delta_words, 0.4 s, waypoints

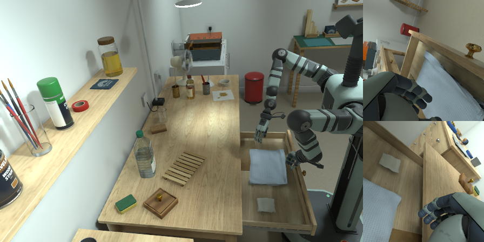R 373 975 1241, 0 100 0, -64 0 -77, 48, tips 12 9 105, 18 70 106, 3 69 105, -11 70 102. L 482 1035 1059, -35 93 6, -20 -1 -98, 23, tips 12 -22 104, 17 -57 106, 4 -57 105, -11 -57 102. Base. Camera 1858, -6 54 84, 99 10 0

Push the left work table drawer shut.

R right 2 up 1 tipaway 0 open 1t500500500i500499500m500500500r500500500 L right 2 up 1 tipaway 0t500500500i500500500m500500500r500499500 B436489497
